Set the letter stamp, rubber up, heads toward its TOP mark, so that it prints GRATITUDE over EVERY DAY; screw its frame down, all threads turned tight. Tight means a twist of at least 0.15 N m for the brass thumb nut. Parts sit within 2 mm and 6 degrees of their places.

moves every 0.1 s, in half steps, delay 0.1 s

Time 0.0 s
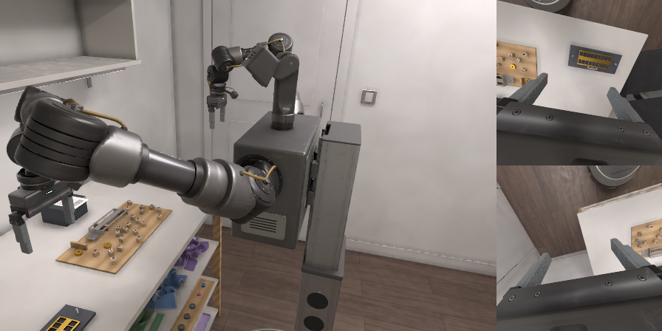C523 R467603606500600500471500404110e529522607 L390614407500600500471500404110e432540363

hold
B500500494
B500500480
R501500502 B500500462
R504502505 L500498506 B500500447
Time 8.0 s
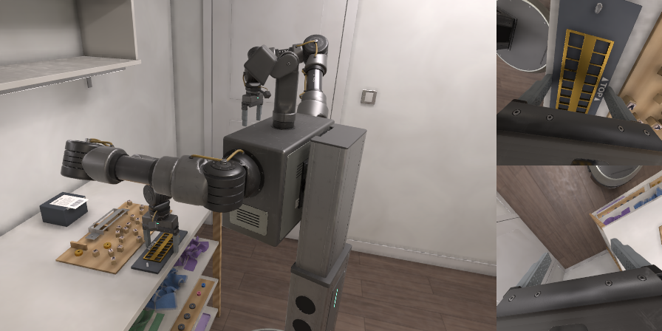C523 R505603619500600500447500415110e566522603 L431682492500600499403500523094e396584454

L510492536
L505496522
L501496507503500500514
L501498504503500500512
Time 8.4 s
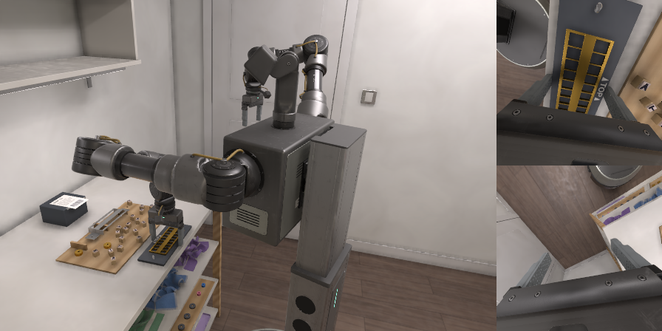C523 R505603619500600500447500415110e566522604 L432682498500600499403500524094e398585457

hold
hold
L499486498e500480500
L499462496e502460499
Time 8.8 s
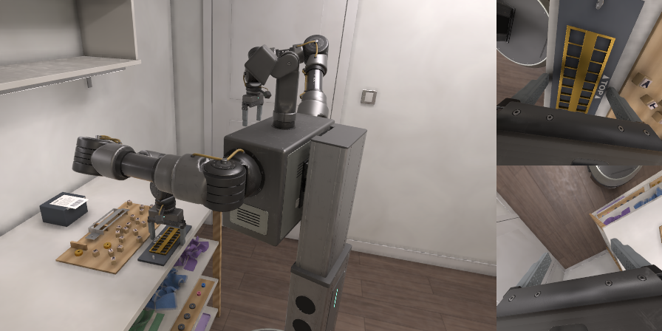C523 R505603619500600500447500415110e566521604 L432681498500600500403500524106e397583457

L499434498e501444492
L500416500e502436487
L500410500e504428486
L500418500
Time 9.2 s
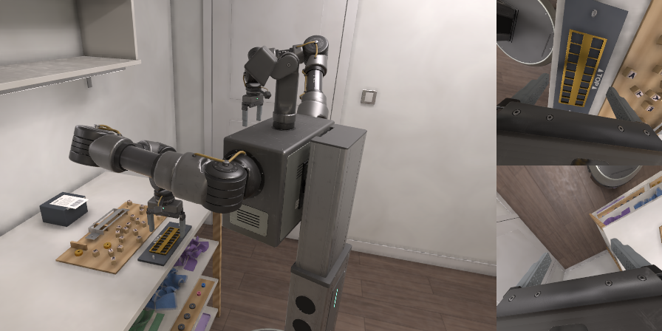C523 R505603619500600500447500415110e566522603 L432668498500600501403500524106e398571455

L500446497
L500474500
L500494500
hold
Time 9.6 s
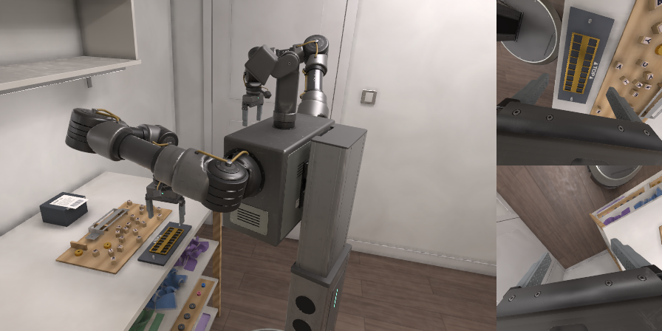C523 R505603619500600500447500415110e566522604 L432658498500600500403500524106e398565454

hold
B500500499
B499500494
B498500483
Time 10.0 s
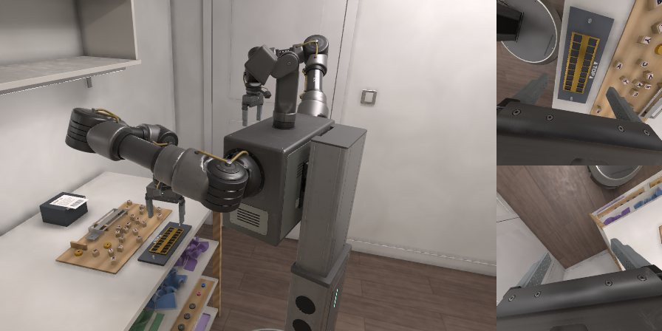C523 R506603619500600500447500415110e566522603 L432658498500600500403500524106e398565454

B497500470
R506500500 B496500458
L503498503 B495500446
R506500500 B494500437
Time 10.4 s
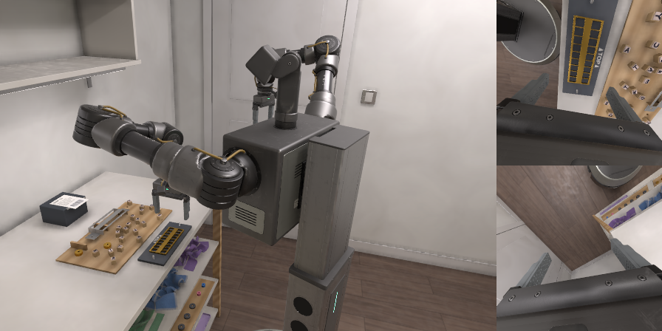C523 R525603621500600500437500422110e583522598 L438659509500600500406500535106e399565469

B493500431
B492501426
R502498499 B491501422
B491501420
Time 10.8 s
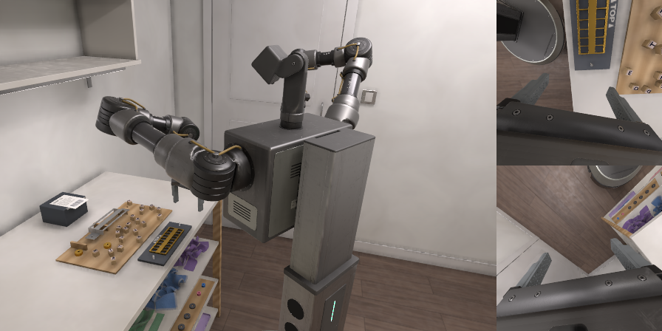C523 R561603617500600500422500437110e612522583 L451658527500600500416500554106e405565497

L503498500 B492501422
B492501424
L500500500 B493501430
B493500436
